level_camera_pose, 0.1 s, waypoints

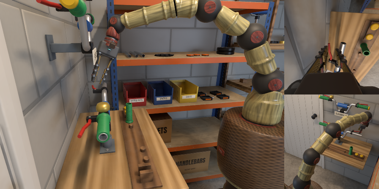R -214 198 823, -33 90 -27, 86 41 32, 28. Base. Camera 435, 0 32 95, 100 0 0
R447549456467590473586541532028 B500500500

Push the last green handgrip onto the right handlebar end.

R454545455471595486588532535038
